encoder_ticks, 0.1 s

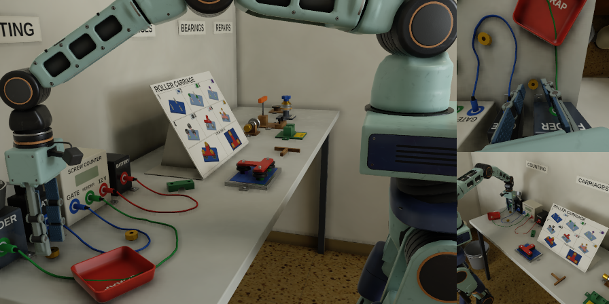R joints -23 73 3 48 -3 58 10, 643 273 841, 0 0 -100, -26 96 0, 42. Torso joints 431. Base. Camera 68 826 1206, 34 -90 -28, -94 -35 -3
1785,2883,2078,2598,2012,2709,2164,42,431,0,0,2048

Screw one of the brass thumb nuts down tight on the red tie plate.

1784,2886,2077,2599,2012,2705,2165,42,431,0,0,2048
